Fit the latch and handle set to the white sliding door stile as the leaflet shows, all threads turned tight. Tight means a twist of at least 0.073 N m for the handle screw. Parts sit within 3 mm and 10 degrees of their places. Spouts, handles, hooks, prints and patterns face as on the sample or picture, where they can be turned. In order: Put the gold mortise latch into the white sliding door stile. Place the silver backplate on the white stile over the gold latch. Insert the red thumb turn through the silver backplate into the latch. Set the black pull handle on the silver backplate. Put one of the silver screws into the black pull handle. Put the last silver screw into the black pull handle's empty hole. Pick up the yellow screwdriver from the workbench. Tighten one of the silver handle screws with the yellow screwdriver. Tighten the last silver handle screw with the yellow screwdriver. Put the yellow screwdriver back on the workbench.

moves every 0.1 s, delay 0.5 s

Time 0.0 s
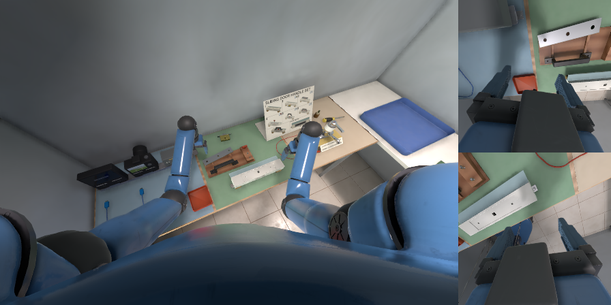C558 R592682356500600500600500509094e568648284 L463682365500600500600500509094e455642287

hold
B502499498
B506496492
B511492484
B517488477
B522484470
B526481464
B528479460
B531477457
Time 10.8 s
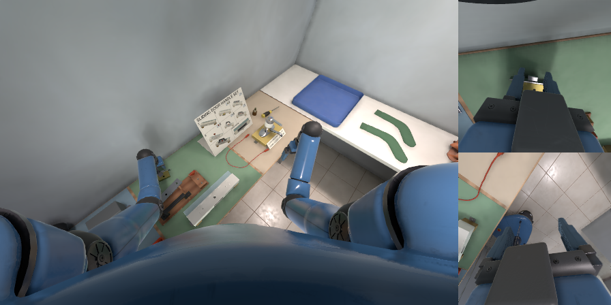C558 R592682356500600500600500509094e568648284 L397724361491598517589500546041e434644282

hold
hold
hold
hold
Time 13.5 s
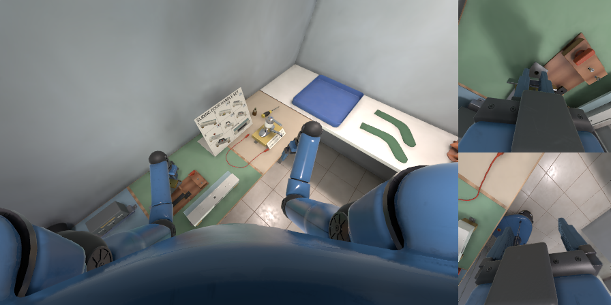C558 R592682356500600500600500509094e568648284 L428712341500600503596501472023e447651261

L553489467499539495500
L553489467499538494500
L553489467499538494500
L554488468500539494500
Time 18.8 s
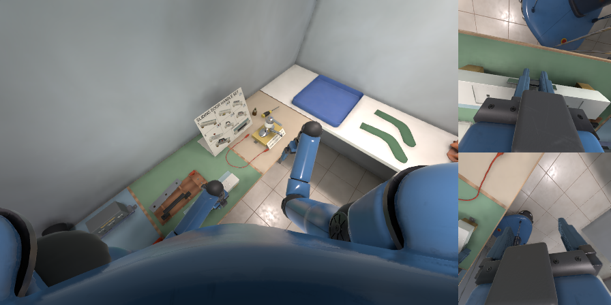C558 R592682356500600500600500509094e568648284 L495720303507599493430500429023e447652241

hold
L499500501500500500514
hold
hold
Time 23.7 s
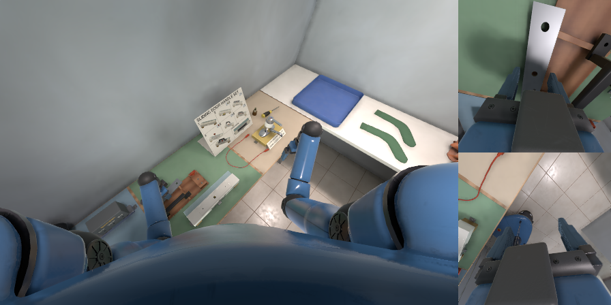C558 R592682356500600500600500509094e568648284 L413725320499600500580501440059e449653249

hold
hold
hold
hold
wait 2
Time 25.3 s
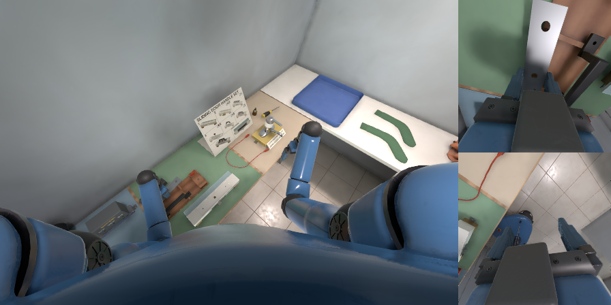C558 R592682356500600500600500509094e568648284 L415717319499600501580501440045e450653248

L565497493499503499500
L565499494500504499500
L564500494500504498500
L562502494500503498500
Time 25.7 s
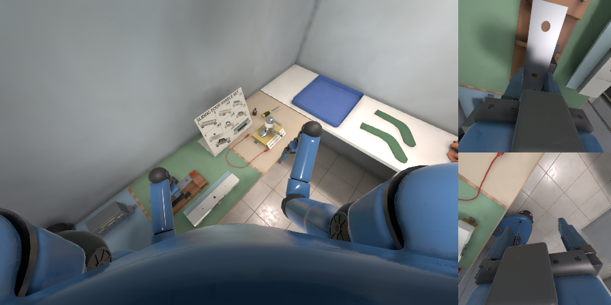C558 R592682356500600500600500509094e568648284 L436708317498600501577502437045e452652240

L557505494500503499500
L542509496
L525510498500502499500
L511507500
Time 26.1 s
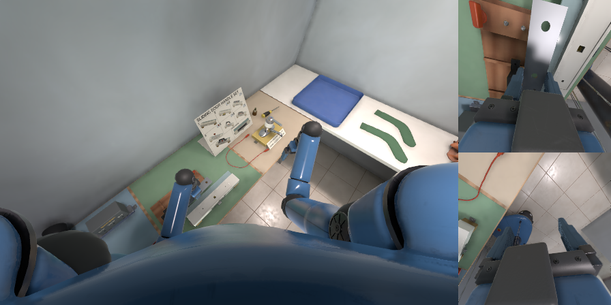C558 R592682356500600500600500509094e568648284 L464706314498600500574501433045e450652235

hold
hold
hold
L500502500500500503500
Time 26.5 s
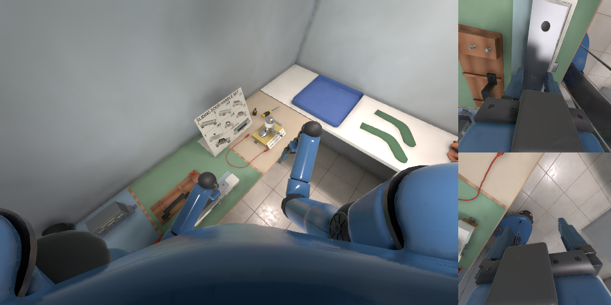C558 R592682356500600500600500509094e568648284 L484709312499600500571501430045e448652240

L499505500501500505500
L499505500
L499504500
L500502501
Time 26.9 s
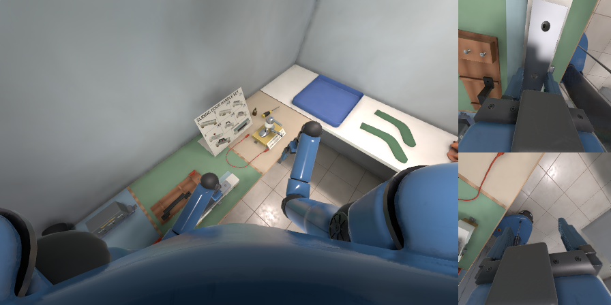C558 R592682356500600500600500509094e568648284 L486710312500600500571500429045e449653241

L502501502
L502501501501499499500
hold
L502500499501500499500
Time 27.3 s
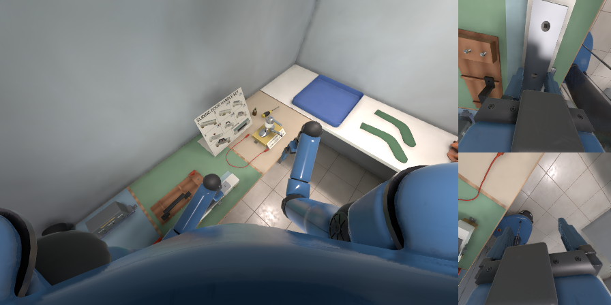C558 R592682356500600500600500509094e568648284 L486713312495600501571504429045e449653242

L503500498
L502500498499500498500
L501501499497500496500
hold
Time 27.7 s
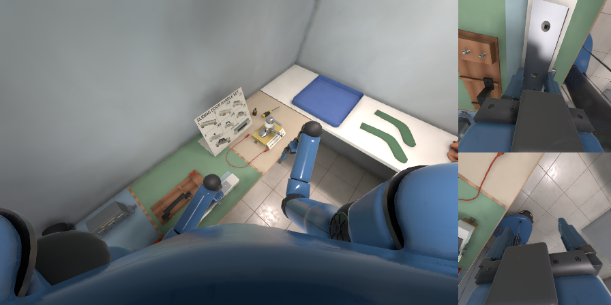C558 R592682356500600500600500509094e568648284 L486713312496600502571504430045e449653242

L500500500
hold
hold
hold
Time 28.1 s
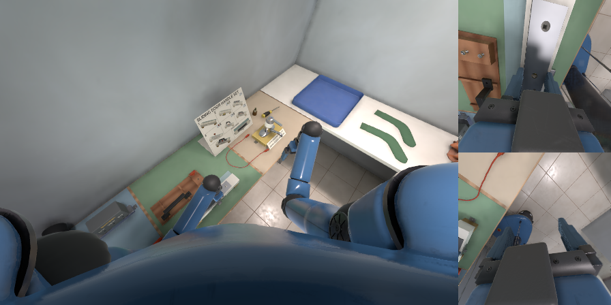C558 R592682356500600500600500509094e568648283 L487714312499600501571501430045e449653241

L500500500500500500514
hold
hold
hold
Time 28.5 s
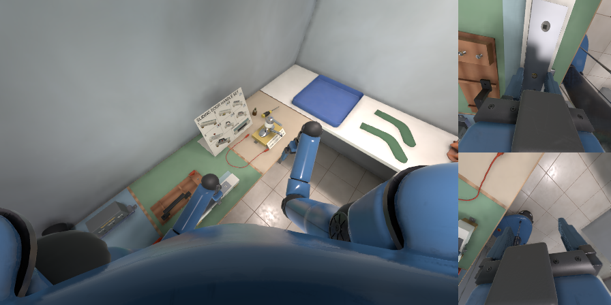C558 R592682356500600500600500509094e568648284 L487714312500600500571500430045e449653241

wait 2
L499494500
L497488502
L489486511
L479487522
L469492534
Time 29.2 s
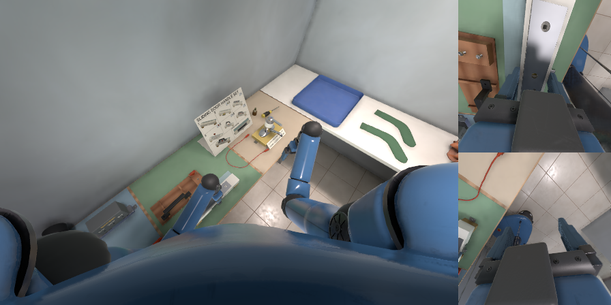C558 R592682356500600500600500509094e568648284 L487714312500600500571500430059e449653241

L461496542500499500500
L456499545
L456501546
L458501545
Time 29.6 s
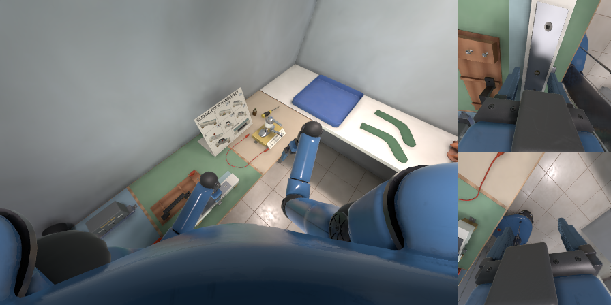C558 R592682356500600500600500509094e568648284 L484710314500600500571500430059e449653242

L461501541
L471500530
L482500519500499500500
L491500509
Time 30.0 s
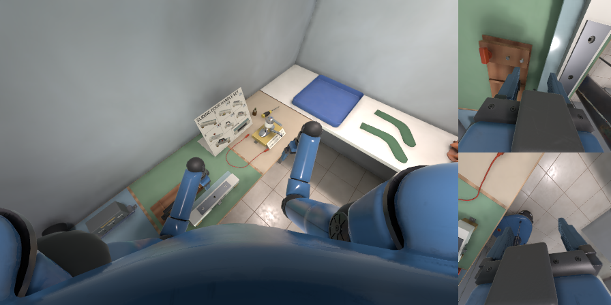C558 R592682356500600500600500509094e568648284 L468708331500600500572500430059e452652253

hold
hold
hold
L501508500500501501465
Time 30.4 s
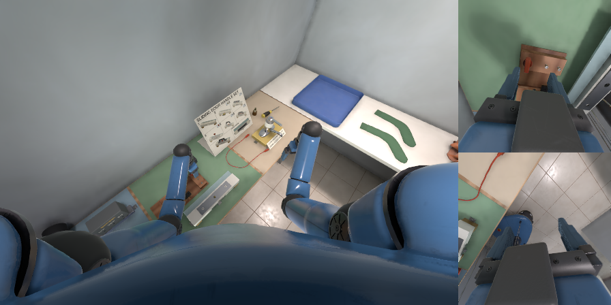C558 R592682356500600500600500509094e568648283 L452708348500600500572499430059e451650268

L501516500500502501500
L501518500500502500500
L500517500
L500515500
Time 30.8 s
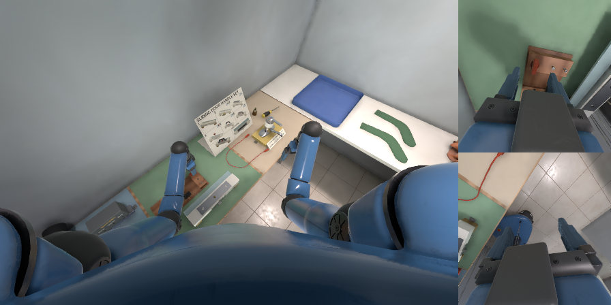C558 R592682356500600500600500509094e568648284 L450708350500600500572499431059e451649271

L500512499501500500500
L500506499
L500502499
hold
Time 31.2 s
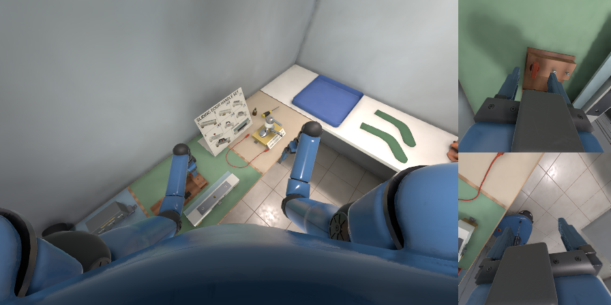C558 R592682356500600500600500509094e568648284 L450714350500600499571500429059e451649271

hold
L500500500500500500476
hold
hold
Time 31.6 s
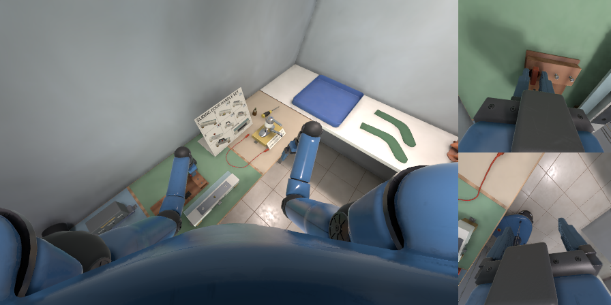C558 R592682356500600500600500509094e568648284 L450719350500600500571500429024e451649271

L500499500
hold
hold
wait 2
L500491500
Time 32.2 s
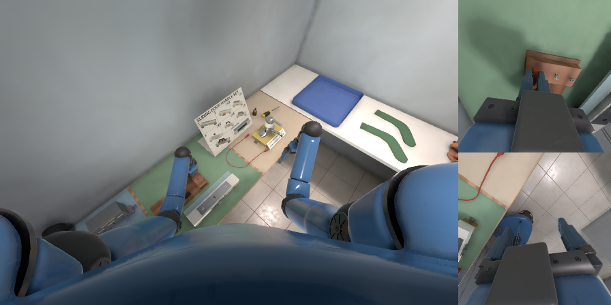C558 R592682356500600500600500509094e568648284 L450719350500600500571500429011e451649271

L500481500
L502472498
L504466496
L512469488
L521477477
L531487466
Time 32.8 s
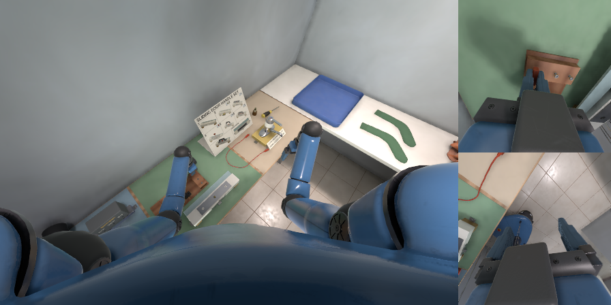C558 R592682356500600500600500509094e568648284 L450716350500600500571500429011e451649271

L539494458
L543499455
L544502454
L542503456
